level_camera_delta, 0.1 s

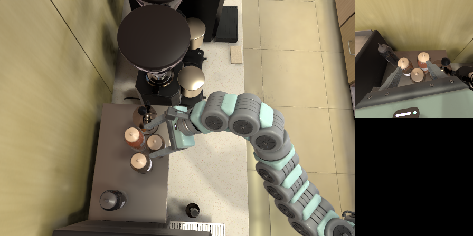R -76 773 155, -69 71 -14, -20 0 98, 78. Base. Camera 1398, 0 96 28, 100 0 0

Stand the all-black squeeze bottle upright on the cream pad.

R459481475499509509514
